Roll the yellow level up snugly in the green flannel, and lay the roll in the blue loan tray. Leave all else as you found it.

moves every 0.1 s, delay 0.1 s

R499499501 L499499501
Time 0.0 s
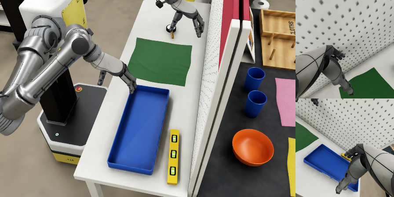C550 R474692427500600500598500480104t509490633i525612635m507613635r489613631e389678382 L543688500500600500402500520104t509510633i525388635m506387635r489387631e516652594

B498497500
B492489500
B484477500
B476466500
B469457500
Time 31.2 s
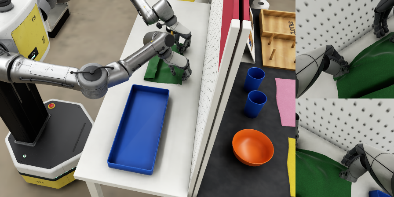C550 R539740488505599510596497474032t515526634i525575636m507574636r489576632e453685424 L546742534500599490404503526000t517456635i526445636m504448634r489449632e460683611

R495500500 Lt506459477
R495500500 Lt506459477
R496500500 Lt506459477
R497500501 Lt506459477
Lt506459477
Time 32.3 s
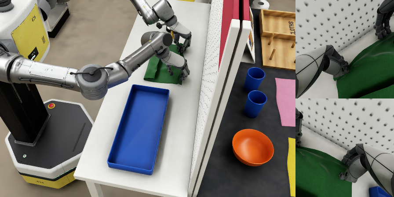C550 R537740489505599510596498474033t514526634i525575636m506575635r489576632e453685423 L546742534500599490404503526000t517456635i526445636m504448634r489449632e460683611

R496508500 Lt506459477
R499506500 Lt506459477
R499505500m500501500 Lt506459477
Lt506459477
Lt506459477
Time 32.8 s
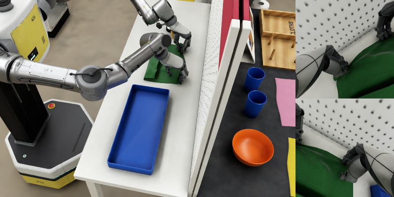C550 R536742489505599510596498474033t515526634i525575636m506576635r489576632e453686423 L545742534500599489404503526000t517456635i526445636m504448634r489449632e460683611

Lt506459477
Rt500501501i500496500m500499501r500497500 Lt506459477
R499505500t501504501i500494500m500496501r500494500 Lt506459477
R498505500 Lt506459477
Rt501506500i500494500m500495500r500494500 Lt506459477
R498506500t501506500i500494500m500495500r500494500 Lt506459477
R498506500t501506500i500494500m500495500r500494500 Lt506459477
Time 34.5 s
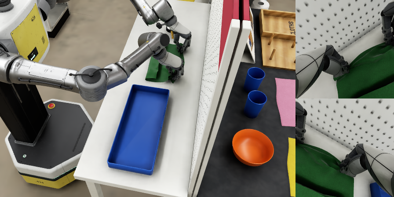C550 R534742490505599510596497474000t517541635i526554636m506555635r489552631e453686422 L545742534500599489404503526000t517456635i526445636m504448634r489449632e460683611

Rt501507498i499495498m500499500 Lt506459477
Rt503523491i496487494m500495497 Lt506459477
Rt505538482i494480490m499491495 Lt506459477
Rt506545476i493477488m499489494 Lt506459477
Rt506544476i493477488 Lt506459477
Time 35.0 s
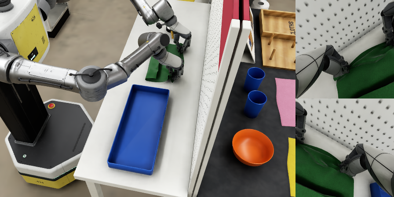C550 R534742490505599510596498474000t517543635i525553635m505553635r489552631e453686422 L545742534500599490404503526000t517456635i526445636m504448634r489449632e460683611

Rt506542477 Lt506459477
R498499499500500501500t506541477 L498498500500499501500t506459477
R494483499501500503500t506541477 L494482502501499504500t506459477
R488465501501500504500t505540478i492477488e501486497 L488464504501500504500t506459477
R476454504t504532484i494481491m502493496 L476453506t506459477
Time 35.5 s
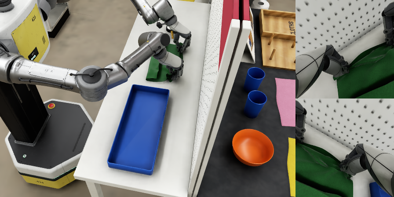C550 R533739490502599510597501474000t518546635i526553636m504552634r489551631e453683421 L545739535497599490403499525000t517456635i526445636m504448635r489449632e459678612

R466457507500500498500t504534483i493479490 L465457508500500498500t506459477
R458466510499500496500t505537479i492477488m501491495 L457466511499500496500t506459477
R453478512498500494500t505539477i492475487m500490494 L453478512498500494500t506459477
R450490513497500493500t505539477 L450491513498500493500t506459477
R449502513497500491500t505539477e500499499 L449503513498500491500t506459477e463497531
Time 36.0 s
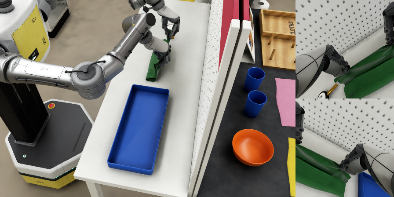C550 R514722495509599509596494474000t518547634i526554636m507554635r489551631e452674415 L526722540504599488403507525000t517456635i526445636m504448635r489449632e445671627

R452517512497500490500t505538478e502510504 L453519512497501490500t506459477
R459528511497500490500t505538478 L460529509497501490500t506459477
R471532508497500492500t505538478 L471532506497501492500t506459477
R481528505498500495500t505538478i492476487 L481527502498500495500t506459477
R491516501t504531485i493480491m498490496 L491515500t506459477
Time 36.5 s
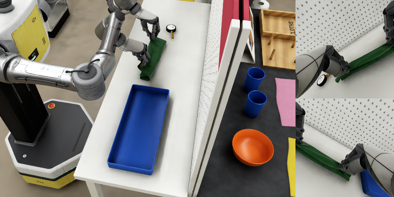C550 R495732500525597505594477475000t518547634i527554636m508555635r489551631e452680417 L507733545520597484406524525000t517456635i526445636m504448635r489449632e432677638

Rt502523490i494484493m498492497 L496505499t506459477
R498500499t502518492i495486494m498494497 Lt506459477
Rt502519492i495490496m499493497 Lt506459477
Rt502519492 Lt506459477
Rt502519492 Lt506459477
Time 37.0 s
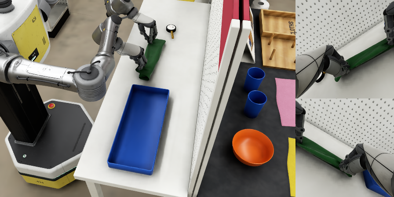C550 R494735500526597504594476475000t518547634i526553635m506555636r489551631e453680418 L506735545521596484406524525000t517456635i526445636m504448635r489449632e431678638

Rt502519493 Lt506459477
Rt502518493i496488495m499494497r500501500 L498499499t505460478i493525487m501509494r500499500
R498499500t500504497i499500499m500505499r499511502 L497499500t503475488i496513494m501500498r500492501
R496499500t496481501i501519502m500521501r499526502 L496499500t499503497i500491500m502484501r500481501
R495499501t495467501i501533501m501533501r500534500 L495498500t496521500i500480500m501478502r500478500
R494498500t495469501i500527500m500527500 L495497501t496525500i499479500m501480501
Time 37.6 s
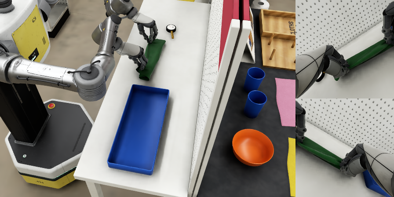C550 R493735500526597504594476475009t517539634i526563637m506567636r488569633e453680418 L505735545521596484406524525000t518455633i525441636m506439635r489437633e431678638

R495496500500500502500t497481499i498519498m500515499 L496495501501500502500i499482499m500486500r500491499
R496493500501500504500r500505499 L496493500501500504500t499507500i499493499r500494499
R498490500502500507500i499504499 L497490499502500507500i500499499m500497500
R500488501502500508500 L498487500502500508500r500497500
R505491506502500507500 L500485503
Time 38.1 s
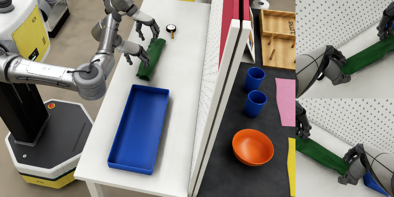C550 R492732501518598506595485474059t512513634i524588635m507589636r489589631e452679418 L503732546512598486404516525041t514478634i524421635m506421635r489421631e431673638

R511495513502500505500 L502484507
R516497518502501504500 L503482511
R519496521502501504500 L504480512
R520496522502501504500e504506523 L505479513
R521497522503501504500 L506478513
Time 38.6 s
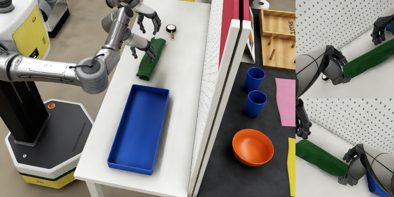C550 R500730510508599509596494473059t512513634i525589635m507589636r489589631e454679427 L505723551511598486404514525040t514477634i524421635m506421635r489421631e427666639

R522498521503501504500 L506479515501500501500
R522498520502501503500 L507480515501500502500
R522503516502501502500 L508482516
R521508510502501502500 L509483517500500502500
R513513504 L510484518501500502500
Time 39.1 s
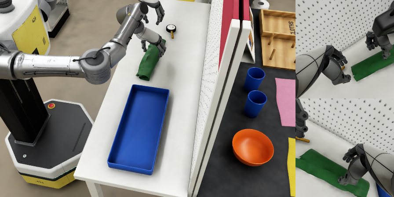C550 R511732520501599512596502471059t512513634i525589635m507589636r488589631e455680439 L510714560508599487404511526040t514477634i524421635m506421635r489421631e422659640

R504516501 L510484517501500502500
R499519499 L510484517501500502500
R499519499 L508485516501500502500
R499512499 L505491510
hold
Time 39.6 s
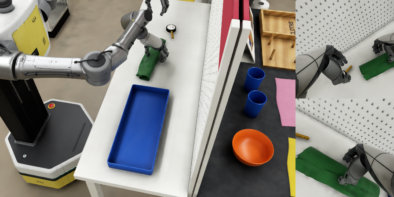C550 R513740520501599512596502471059t512513634i525589635m507589636r488589631e455685439 L514707568504599488404508526040t514477634i524421635m506421635r489421631e420656640

hold
hold
hold
R498502499
R497505500
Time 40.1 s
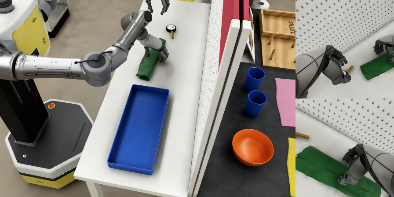C550 R512741520502599512596502471059t512513634i525589635m507589636r488589631e455685439 L515707568505599488404508526040t514477634i524421635m506421635r489421631e420656640

R495505501
R493502501
R491501502
R491500502m500498500
R493495501
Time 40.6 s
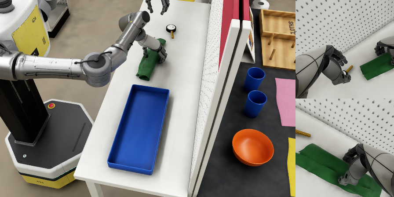C550 R510742521502599512596501471060t512513634i525589635m507590635r488589631e455686439 L515707568505599488404508526040t514477634i524421635m506421635r489421631e421656640

R496490500e500500501
R501488498
R505491497
R508495496
R508499497
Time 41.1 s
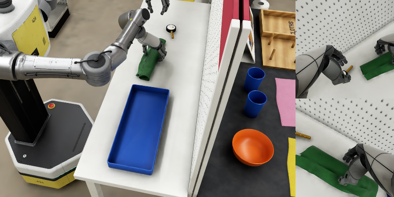C550 R511738521502599512596502471059t512513634i525589635m507588635r488589631e455685439 L515707568505599488404508526040t514477634i524421635m506421635r489421631e420656640

R505500498
R501500499
hold
hold
R498503499t501503500i500497500m500497500r500497500
R498507500t501507500i500493500m500493500r500493500
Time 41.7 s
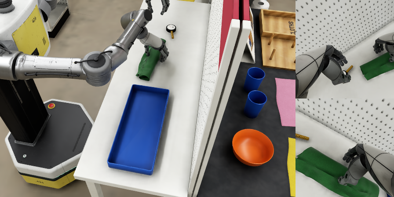C550 R512739520502599512596502471058t512513634i525588635m507588635r489589631e455685439 L515707568505599488404508526040t514477634i524421635m506421635r489421631e420656640

R497508500t502510500i500490500m500490500r500490500
R497505500t502511500i500489500m500489500r500489500
R496503500t502511500i500489500m500489500r500489500
R497502500t502510500i500494500m500495500r500495500
R497502500t500499500i500495500m500494500r500495500
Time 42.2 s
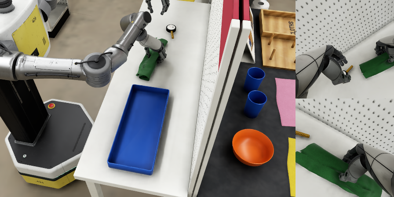C550 R512742521502599513596502471037t514523635i525576636m507575636r489574631e455686439 L515707568505599488404508526040t514477634i524421635m506421635r489421631e420656640

Rt501508498i500495499m500496499r500494500
Rt502525493i499486496m499491497
R498503499t505540486i498479493m499488495
Rt505545483i498476492m499487495r500492497
R498502499t505544483
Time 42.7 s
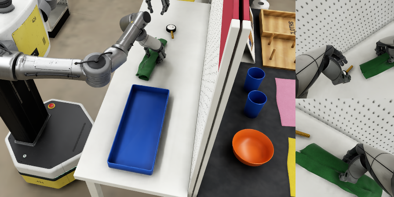C550 R511742521502599512596502471035t514523634i525574635m506574635r488573632e455686439 L514707568505599488404508526040t514477634i524421635m506421635r489421631e421656640

Rt505543484
Rt505544483i497476492m500486496r500494498
Rt506545483i496476492m500486496
Rt506545483
R499498499t505545483
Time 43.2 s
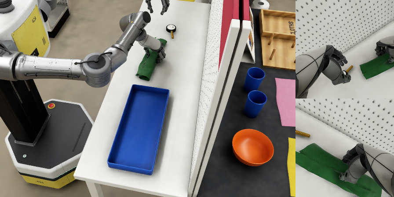C550 R511742521502599513596502471034t514522635i524573635m507573635r488572631e455686439 L514707568505599488404508526040t514477634i524421635m506421635r489421631e421657640

R499492499t505543485i498477493r500495499
R499471496t505542485i499478493
R498447492t505540487i499479494m499487496e502474492
R498432484t504538488i499480494e500466487 L498498499500500500500e502498499
R498431476t504533491i499483495m499489496r500496499e499467482 L498498499
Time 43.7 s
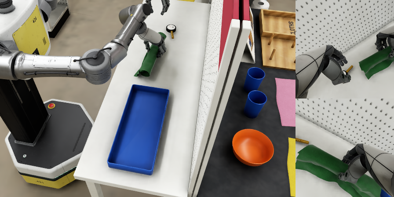C550 R511724518502599513596502471034t514522635i525572636m507573636r488573632e455677436 L515708568504599488404507526040t514477634i524421635m506421635r489421631e420657640

R501446458500499500500t504533491
R502467440500498500500t503531492i498485496m500489497
R504486427t503530493m500490497
R504495423500498501500t503530493
R504500423t503530493e478509438
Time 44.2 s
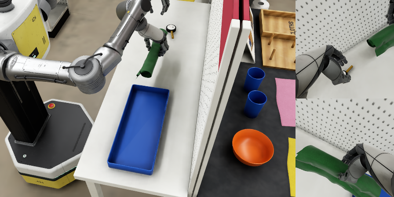C550 R513709488502599513596502473035t514521635i525572636m507573636r488573632e450670409 L515707568504599488404507526040t514477634i524421635m506421635r489421631e420655640

R504501424500498500500t503529493i498486496e475511442
R504501424499498500500t503528493e473509447
R504500424t503527493i498487496e471506451
R504500424500499501500t503527493e469506455
R504501424500498501500t503528493e469507460
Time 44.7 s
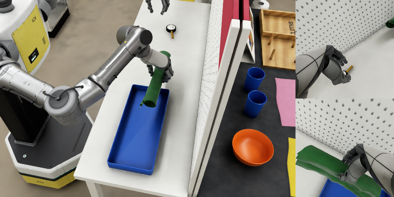C550 R515709449501599513597502476035t514521635i525572636m507573636r488572632e435674381 L515707568504599488404508526040t514477634i524421635m506421635r489421631e420655640

R504502423t504532491i499484495m499489496
R504503425500499500500t504536489i498482494m499488496r500495499
R503518437500499499500t504537489
R501535452t504537489i498482494
R492539475500499500500t504537489
